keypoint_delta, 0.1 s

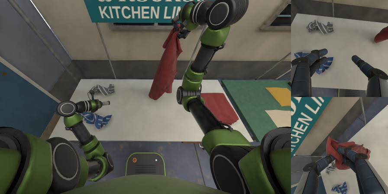R 164 213 546, -6 71 70, 75 50 -44, 0, tips 0 -12 143, 12 2 146, -12 4 145. L -298 573 356, 1 77 64, 100 0 -1, 60, tips 0 40 145, 12 -38 146, -12 -38 147. Base. Head 0 55. Camera 1693, 0 82 57, 100 0 0

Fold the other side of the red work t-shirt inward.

R501500500499499500499499500t500527484i500476485m500479488 L500500500501500500501500500t500500500i500500500m500500500 B500500500 E500499
